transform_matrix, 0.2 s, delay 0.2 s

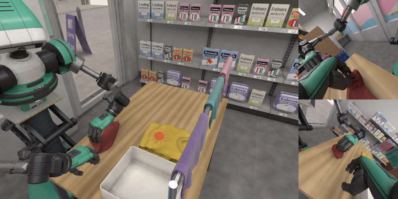R 585 -175 97, -1 18 -98, -9 98 18, 35, tips 15 22 124, 21 72 125, 4 72 125, -13 72 121, -27 75 110. L 487 -19 58, -10 -33 -94, 24 91 -35, 3, tips 15 -40 124, 21 -58 126, 4 -57 126, -12 -51 122, -28 -53 109. Base. Camera 1003 -428 666, -40 74 -55, 88 47 -2
right matrix: -0.996 -0.087 -0.011 0.585 -0.088 0.981 0.175 -0.175 -0.004 0.175 -0.984 0.097; gripper: 0.035; thumb: 0.015 0.022 0.124; index: 0.021 0.072 0.125; middle: 0.004 0.072 0.125; ring: -0.013 0.072 0.121; little: -0.027 0.075 0.110
left matrix: -0.965 0.243 -0.100 0.487 0.263 0.906 -0.331 -0.019 0.010 -0.346 -0.938 0.058; gripper: 0.003; thumb: 0.015 -0.040 0.124; index: 0.021 -0.058 0.126; middle: 0.004 -0.057 0.126; ring: -0.012 -0.051 0.122; little: -0.028 -0.053 0.109
base: 0.000 0.000 0.000

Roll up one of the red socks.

right matrix: -0.996 -0.087 -0.011 0.585 -0.088 0.981 0.175 -0.175 -0.004 0.175 -0.985 0.097; thumb: 0.015 0.021 0.124; middle: 0.004 0.071 0.125; little: -0.027 0.075 0.109
left matrix: -0.982 0.157 -0.101 0.491 0.186 0.860 -0.475 -0.001 0.012 -0.486 -0.874 0.057; gripper: 0.000; thumb: 0.016 -0.049 0.120; index: 0.020 -0.051 0.124; middle: 0.004 -0.054 0.124; little: -0.027 -0.054 0.109
